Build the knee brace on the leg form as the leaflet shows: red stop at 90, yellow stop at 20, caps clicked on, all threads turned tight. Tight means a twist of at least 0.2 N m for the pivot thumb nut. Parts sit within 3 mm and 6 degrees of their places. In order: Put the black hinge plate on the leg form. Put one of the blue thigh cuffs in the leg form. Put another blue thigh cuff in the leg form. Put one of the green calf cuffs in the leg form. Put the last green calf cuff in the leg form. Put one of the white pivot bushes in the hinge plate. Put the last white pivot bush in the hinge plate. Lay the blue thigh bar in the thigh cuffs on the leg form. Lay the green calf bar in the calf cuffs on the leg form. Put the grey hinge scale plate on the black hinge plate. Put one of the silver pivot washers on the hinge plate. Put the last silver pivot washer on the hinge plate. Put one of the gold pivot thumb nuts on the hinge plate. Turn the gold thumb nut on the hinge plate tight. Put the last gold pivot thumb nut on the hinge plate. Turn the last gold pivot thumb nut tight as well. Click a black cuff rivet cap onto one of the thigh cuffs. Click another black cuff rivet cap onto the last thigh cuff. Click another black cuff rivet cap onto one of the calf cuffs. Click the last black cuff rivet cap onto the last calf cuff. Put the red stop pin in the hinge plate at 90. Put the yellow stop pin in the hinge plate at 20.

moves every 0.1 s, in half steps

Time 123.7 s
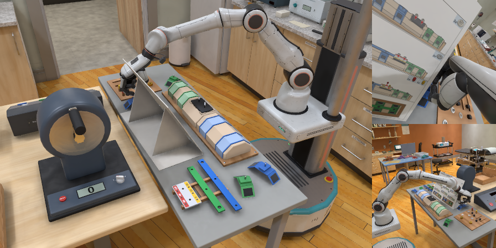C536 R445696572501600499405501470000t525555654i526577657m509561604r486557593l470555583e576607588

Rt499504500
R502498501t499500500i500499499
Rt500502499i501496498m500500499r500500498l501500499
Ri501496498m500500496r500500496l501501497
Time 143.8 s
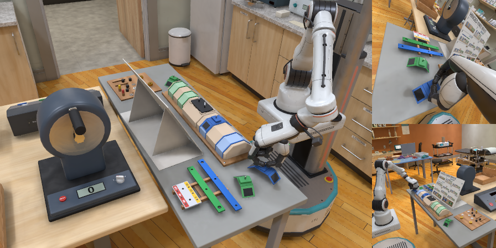C536 R577699459500600500402500518000t524555654i526577656m509561598r486557587l470557579e630591550

R500478503m500500496r500501496l500501497
R499478502m500501497l500501497
R500486500t501503499r499501498l500501498
Rm500502498r499502498
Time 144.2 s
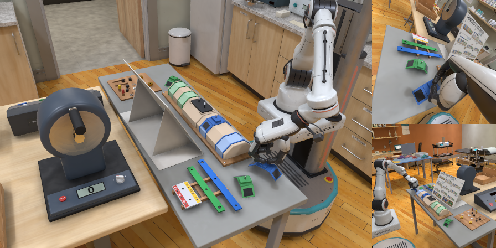C536 R577696459500600500402500518000t524554654i526577656m509562594r486558584l470558575e630591551

hold
hold
hold
R499478504
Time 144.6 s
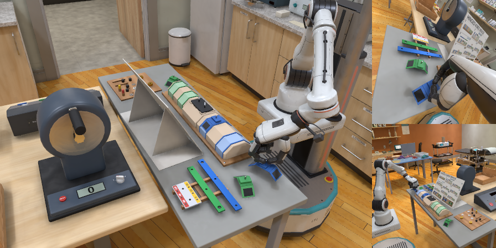C536 R577695459500600500402500518000t524554654i526577656m509563592r486559582l470558575e630591551

R497458505500498500500
R494450508500488500500
R491460513500476500500
R486466520499468502500
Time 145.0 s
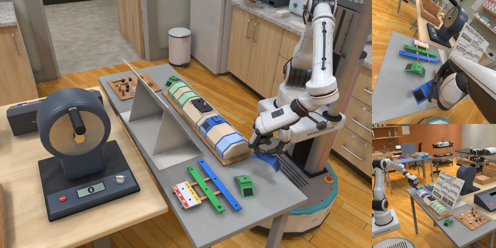C536 R576687460500600500400500509000t524554654i526577656m509563592r486559582l470558575e631588558

R482468522499466502500t501504499i501497499m500500499r500501499l500501499
R481470523499466502500t501505498i501496498m500500498r500501498
R477474525499466502500i501495498r500501498l500501498
R476478527499466502500t501506498i501494497m500501498r500501498
